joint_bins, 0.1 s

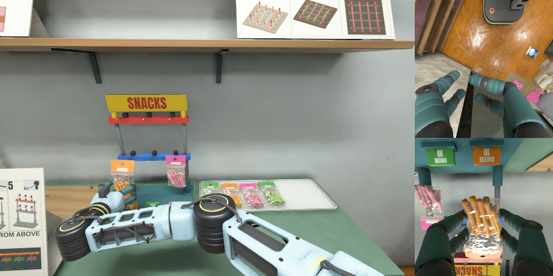R joints 75 2 -88 65 -2 -95 6, 678 -72 155, 82 -53 -20, 54 84 0, 44, tips 18 -30 132, 19 30 132, -19 30 131, -19 -30 131. L joints 82 103 -61 104 98 -115 2, 301 523 206, -10 -1 -100, -100 1 10, 18, tips 19 -15 116, 19 -49 131, -19 -43 131, -19 -7 118. Torso joints 634. Base. Head -34 24. Camera 130 -49 549, 76 -51 -41, -56 -83 0

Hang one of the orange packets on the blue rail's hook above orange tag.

128 128 127 128 126 128 129 93 128 128 128 128 128 128 128 128 128 128 128 128 128 128 128 128 128 128 128 41 128 128 128 128 128 128 128 128 128 128 128 128 128 128 128 128 128 128
